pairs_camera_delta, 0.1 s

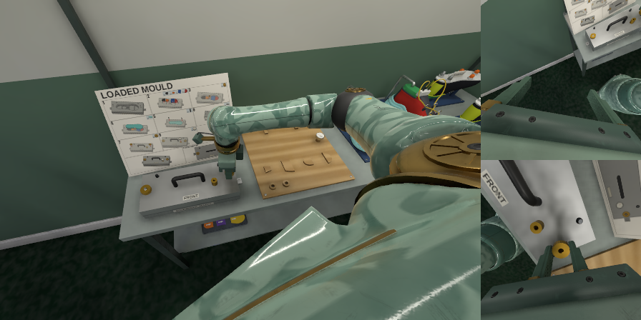R -37 36 635, -1 61 79, -1 -79 61, 31. L -449 131 143, -15 8 98, 88 45 10, 110. Base. Head -37 52. Camera 592, 0 -62 -79

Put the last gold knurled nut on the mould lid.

R: position x=+0 y=+3 z=+4 rotation rx=+0.0 ry=-0.1 rz=+0.0 grip=-31 | L: position x=+0 y=+0 z=+0 | base forward=+0 left=+0 turn_left=+0.0
